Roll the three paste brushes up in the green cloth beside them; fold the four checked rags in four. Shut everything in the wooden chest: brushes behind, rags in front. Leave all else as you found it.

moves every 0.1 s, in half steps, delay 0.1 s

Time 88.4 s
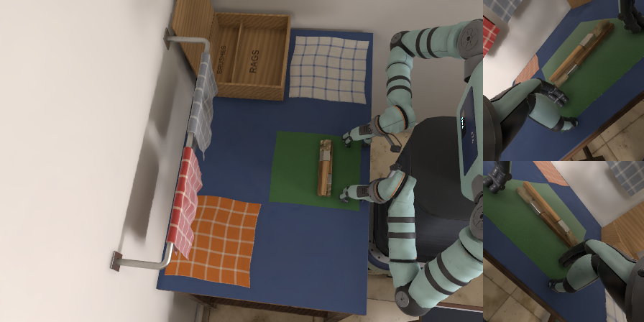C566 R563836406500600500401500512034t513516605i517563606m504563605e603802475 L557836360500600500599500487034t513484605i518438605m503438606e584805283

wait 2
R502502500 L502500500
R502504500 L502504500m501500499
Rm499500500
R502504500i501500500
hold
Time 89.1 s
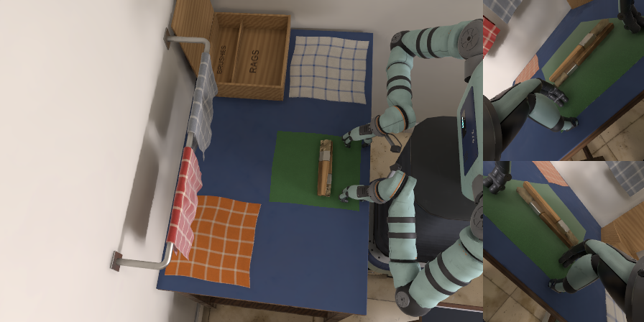C566 R563836406499600500401499512034t513515605i518562605m503562605e603802475 L557836360500600500599500487033t513483605i518437605m504438605e584805283

hold
Rt500505500i500495500m500496500 L502502500t500495500i500505500m499504501
R502502500 L502500500
Rt500505500i500495500m500496500 Lt500494500m500504500
Rt500505500i500495500m500495500 Lt500495500i500505500m500505500
R504502499t500505500i500495500 Lt500495500i500505500m500505500
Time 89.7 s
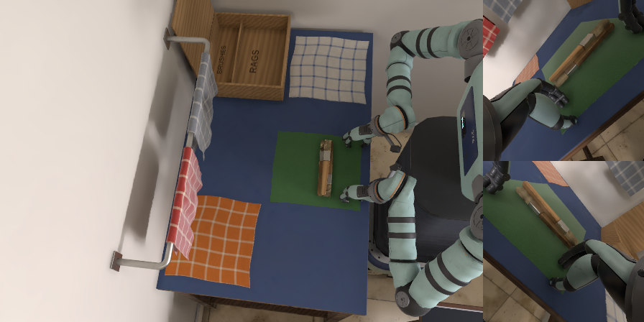C566 R562836406499600500401499512026t513519605i518559605m503559605e603802475 L557836360500600500599500487025t513479605i518441605m503441605e584805283

Rt500505500i500495500m500495500 Lt500495500i500505500m500505500
Rt500505500i500494500m500495500 Lt500494500i500505500m500505500
Rt500505500i500494500m500495500 Lt500494499i500505500m500505500
Rt500506500i500494500m500495500 Lt500492499i500505500m500505500
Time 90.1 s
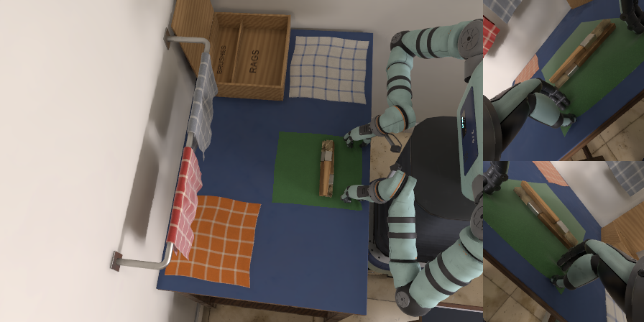C566 R563836406499600500401499512016t513524605i518554606m503553605e603802475 L558836360500600500599500487016t513476605i518447605m503447605e584805283

Rt500506500i500494500m500495500 Lt500492499i500506500m500505500
Rt500506500i500493500m500495500 Li500506500m500505500
Rt500506500i500493500m500495500 Lt500496500i500506500m500505500
Rt500506500i500493499m500495500 Lt500496500i500506499m500505500
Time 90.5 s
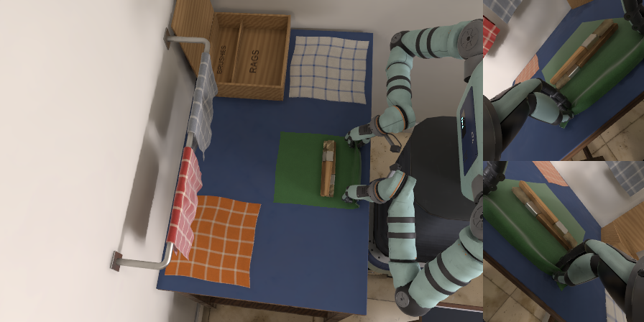C566 R562836406499600500401499512002t513532605i518547606m503546605e603802475 L557836360500600500599500487002t513468604i518454606m503454605e584805283

Rt500506500i500492498m500495500 Lt500496500i500507499m500505500
Rt500507499i500493498m500494500 Lt500495500i500506499m500505500
Rt500503499i500497499m500494499 Lt500494500m500505500
Rt500509497i499495498m501497498 Lt500493499i500505498
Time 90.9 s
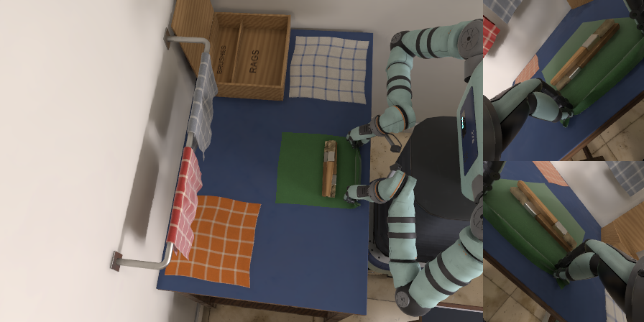C566 R563836406500600500401499512000t513533606i519544606m503543606e603802475 L557836360500600500599500487000t513466605i518458605m503458606e584805283

Rt501514496i498492497m501497498 Li499503499m500503499
Rt501517495i498491497m501496498 Lt501487496i499506497m501505497
Lt502483495i498508497m501507497
hold
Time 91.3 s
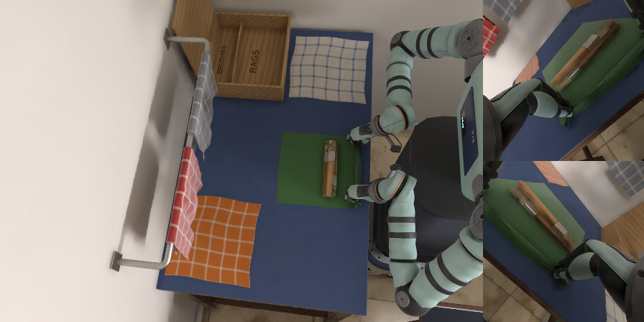C566 R563836406500600500401500512000t512533606i517544606m504543606e603802475 L557836360500600500599500487000t512465606i518461604m504459606e584805283

hold
Lm500506497
hold
R502500500 L502500500
R500496500500500498500 L500496500500498498500
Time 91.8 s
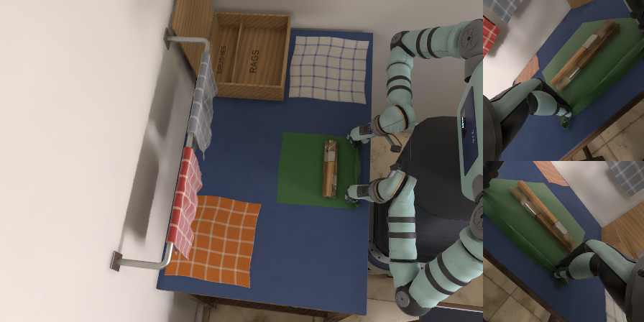C566 R563836406500600500401500512000t512534606i517544606m504543606e603803475 L557836360500600500599500487000t510465605i515460605m503462606e584805283

R498488500499500496500 L498488500499500496500
R498480500499500494500 L498478500499500496500
R496476501499500492500m500495497 L496474501499500494500
R492474501499502492500 L494474501499500490500e485496512
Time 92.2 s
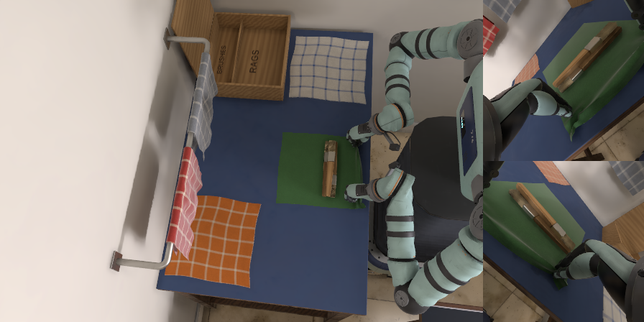C566 R562833406505600500401505512000t512534606i517544606m504543606e602803474 L556833360504600500599496488000t511465606i515460605m503462606e583806285

R488476502498502488500 L488476502496500488500
R484478502498500486500t502516495 L484478502496500486500
R482478502498500484500 L482478502498500484500t502498499i503499501m500496500
R482480502498500482500 L482480502498500482500
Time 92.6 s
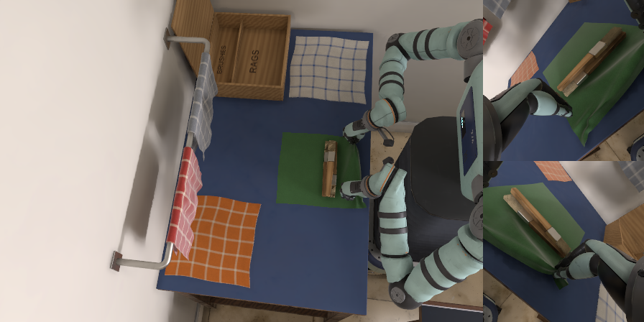C566 R559828406515599498402515512000t512534606i517544606m503543606e598801472 L553828360515599498598485488000t511465606i516459605m503461606e579804288

R482482502498500482500t502516495i500489496 L482482502498500482500
R480486503498500482500 L482486502498500482500
R478488503498500482500 L480490503498500482500t501497499
R480492503498500482500t502517495m501494498 L478492503498500482500
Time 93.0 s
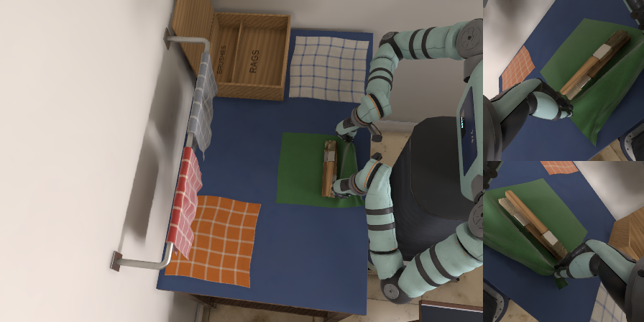C566 R554825406529596496405529512000t512534606i519543606m503543606e592798471 L549825361529596496595471488000t511465605i518459605m503458606e573801291

R480494503498500484500i498490496 L480492503498500482500
R482492502498500484500 L482492502498500484500m500501500
R488494502498500488500m500493497 L488494502498500488500
R492494501499500492500 L492494501499500492500t501498499
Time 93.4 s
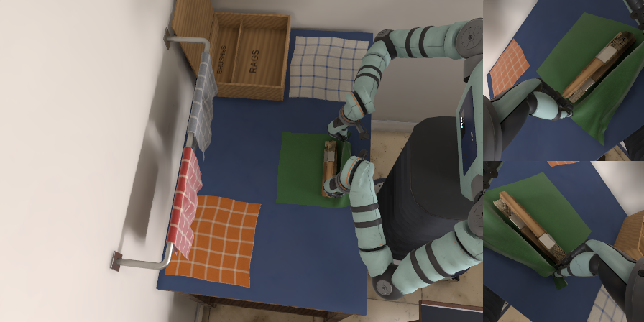C566 R551824407540591495409540511000t512534606i518543606m504543607e588794471 L545824361540591495591459489000t511465605i518459605m503458606e568798292

L496494501499500496500
R500496500
Lt501496499
hold
Ri499489496
Lt501497499
hold
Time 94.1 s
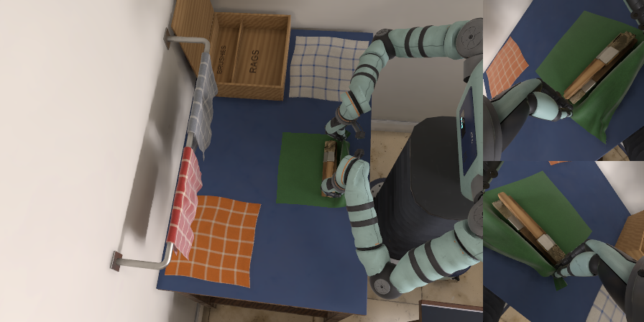C566 R550824407542591495410542511000t512534606i520541605m503542607e587794471 L545824361542591495590458489000t511466605i518459605m503459606e567797293

Rt502518495
hold
hold
Lt501496499
hold
hold
Lt501497499
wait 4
Lt501496499
hold
hold
Lt501497499
hold
hold
hold
Lm500500499
Lt501496499
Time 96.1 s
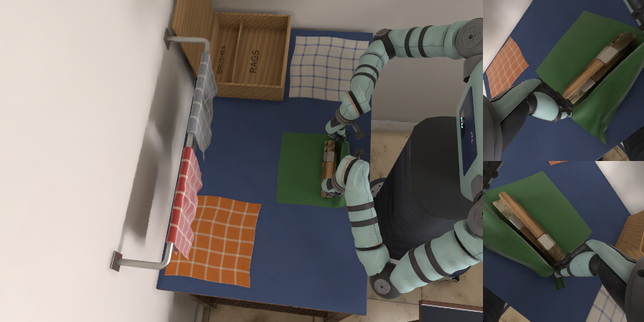C566 R550824407542591495410542511000t513534606i520541605m503542607e587794471 L545824361542591495590458489000t511465605i518459605m503458605e568797293

hold
Li500501500
Lm501501500
R504498499 L504498499500500502500t501498499i500499500m500499500
R508498499501500504500 L508498499501500506500t501506500i500491501m500492501
R514500498501500510500 L514496498501500510500t501517500i501482501m500482502e516514498
R520502497502500514500 L522496497502500516500t501520500i500481501m500481500
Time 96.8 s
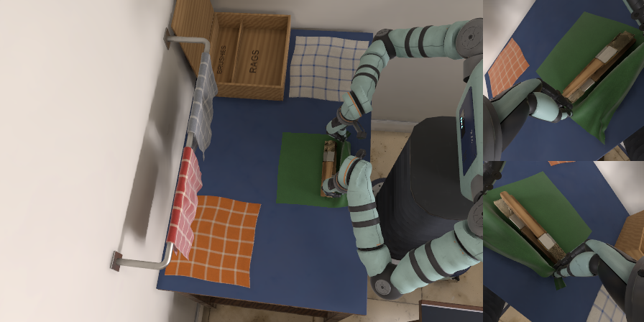C566 R551825407538592495408539511000t513534606i520541605m503542607e588795471 L546824361538592495592462489007t512470605i519451606m503451606e569798292

R526504499502500518500 L526496497503500522500i499485499
R530506496503500522500 L530498496503500524500t500507500i499493499m500493499
R530508496503500522500 L532500496503500524500
R532510496503500522500 L530504498503500524500t500501500
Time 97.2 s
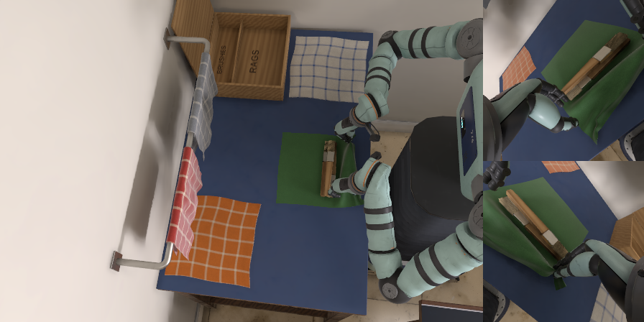C566 R557827406522598497403522512000t513534606i520541605m503542607e595799472 L552825361519598498597481488036t513485605i518437606m503437605e576802290

R532514496503500522500 L530508498503500522500
R530518496503500522500 L530512500502500518500
R530520498503500522500 L526512501502500516500
R528518498502500518500 L520512501502500514500
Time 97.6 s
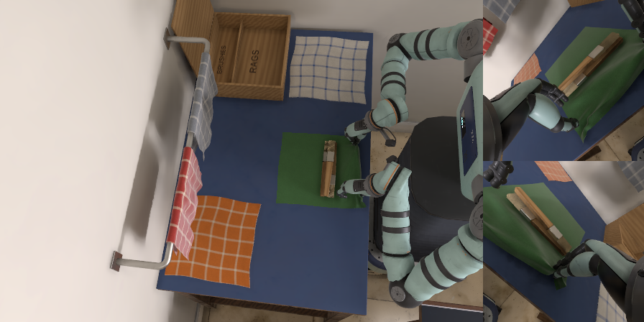C566 R562831406507600499401507512000t513534606i520541605m503542607e603803473 L557827361507600499599493488036t513485605i518437606m503436605e582806287

R524516501502500512500 L514508502502500512500
R516512502501500508500 L510504503501500508500
R510506501 L506502501
hold
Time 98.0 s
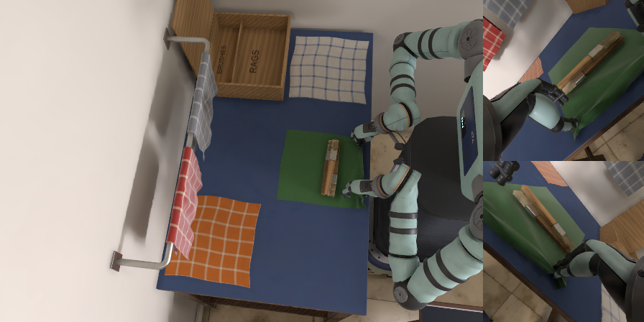C566 R566834406500600500401500512000t512534606i520541605m503542607e606804475 L559829361500600500599500488036t513485605i518437606m503436605e583807287

hold
hold
L502500500
L502504500
L502510500
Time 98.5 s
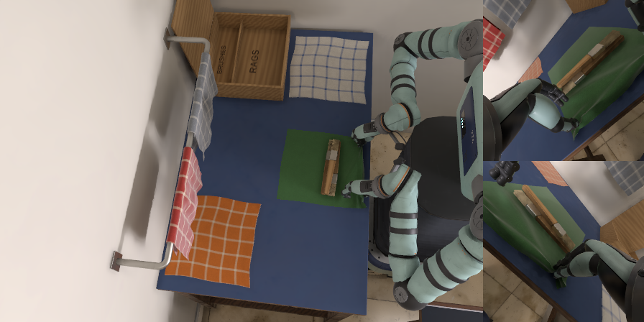C566 R566834406500600500401500512000t512534606i520541605m503542607e607804475 L559830361500600500599500488036t513485605i518437606m503436605e583806286

L500514502
L500516502
L500516500
L502516500
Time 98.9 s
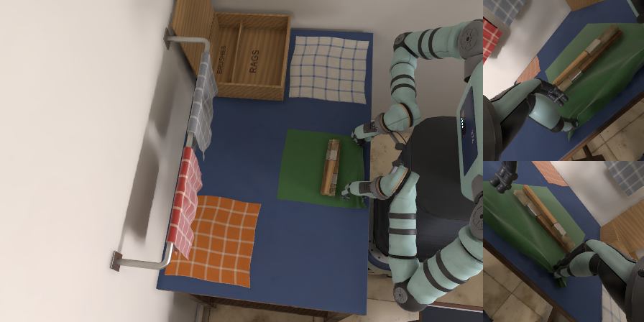C566 R566834406500600500401500512000t512534606i520541605m503542607e607804475 L558834361500600500599500488036t513485605i518437606m503436605e583806285

L502516502
L500512502
L500506500
L502502500
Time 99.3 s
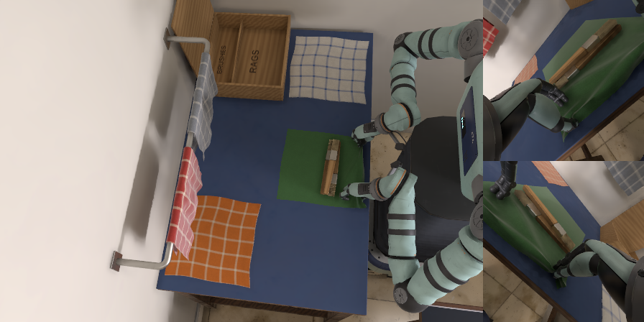C566 R566834406500600500401500512000t512534606i520541605m503542607e607804475 L558836362500600500599500488035t513485605i518437605m503437605e583806285

L502502500500500500500
Li500499500e494496499
hold
Lm500499500
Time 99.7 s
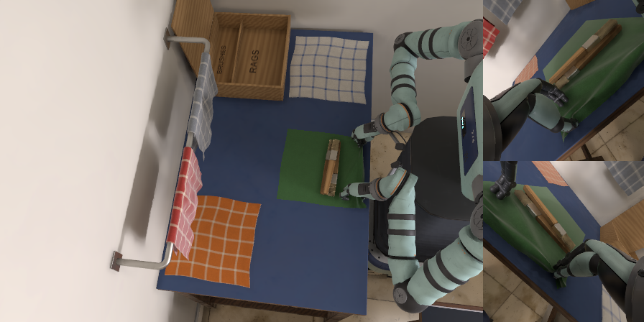C566 R566834406500600500401500512000t512534606i520541605m503542607e606804475 L558836362500600500599500488036t512485605i518437605m503437605e583805285

Lt500498500i500501500m500501500
Lt500495500i500505500m500504500
L500502500
L498502500t500495500i500505500m500504500
Lt500495500i500505500m500504500
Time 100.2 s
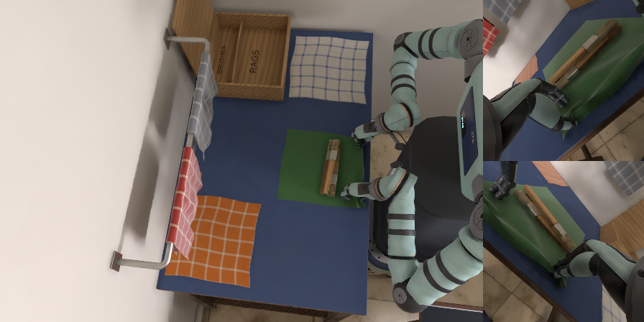C566 R566834406500600500401500512000t512534606i520541605m503542607e606804475 L558836362500600500599500488029t512482605i518441605m503441605e582805285

L498502500t500495500i500505500m500504500
Lt500495500i500505500m500504500
L500502500t501495500i500505500m500504500
L498502498t501495500i500505500m500504500
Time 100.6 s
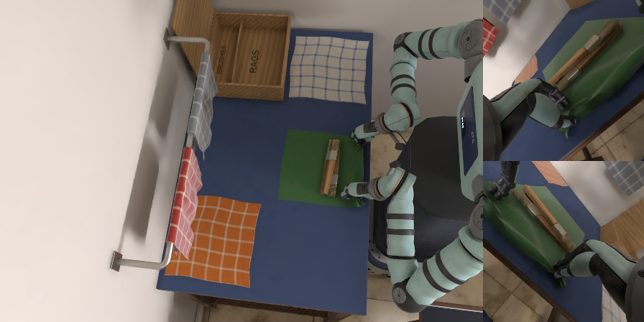C566 R566834406500600500401500512000t512534606i520541605m503542607e606804475 L557836362500600500599500488020t512478605i518446605m503445605e582805285

Lt500495500i500505500m500504500
L498502500t500494500i500506500m500504501
L498502500t500494500i500506500m500504501
Lt500494500i500506500m500505500
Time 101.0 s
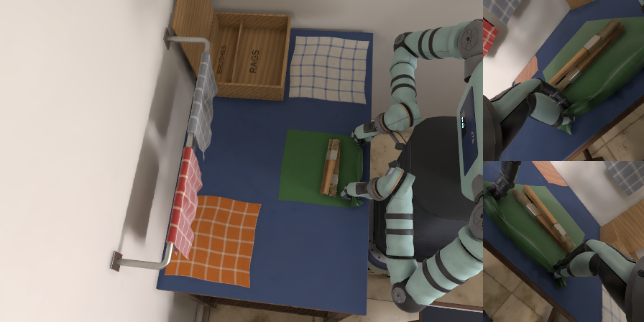C566 R566834406500600500401500512000t512534606i520541605m503542607e607804475 L556836362500600500599500488009t512473605i518452606m503451606e582805285

L500502500t500494500i500507500m500506500
L500504500t500494500i500507499m500506500
L500504500t500493500i500507498m500506500
L498504498t500492499m500506499
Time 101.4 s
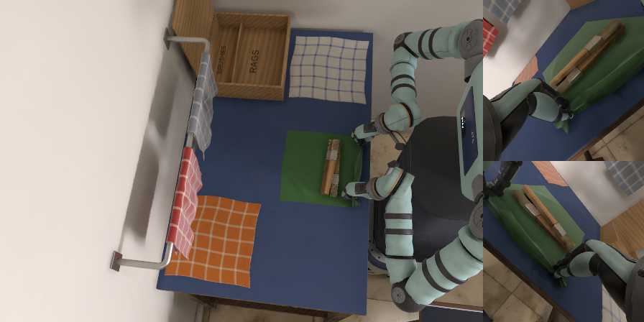C566 R566834406500600500401500512000t512534606i520541605m503542607e607804475 L556836362500600500599500488000t512469606i518457606m503457606e581804285

L498504498t501493498m500502499
Lt501488496i499507497m500503498
Lt501484495i498510496m501503498
Lt501483494m501504498
hold
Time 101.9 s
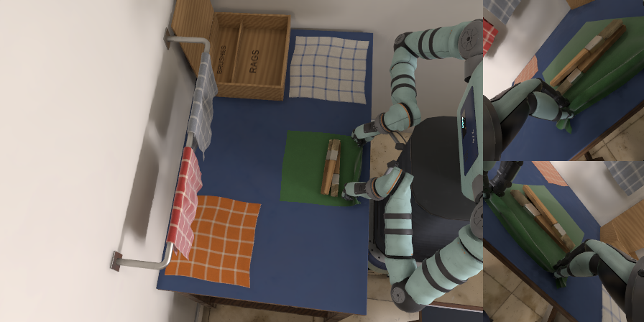C566 R566834406500600500401500512000t512534606i520541605m503542607e606804475 L556836362500600500599500488000t512468606i518458606m504459605e581804285

hold
R500494500t502520493i496489495m500493496 L500500498t502481494i498512495m500504498
R496490499t502524491i496487494m501492495 L500494498500500498500t502478492i498514494m500505498
R492484499499500496500 L498486498499500496500t503477491m500505497
R490480499499500494500 L496478499499500496500
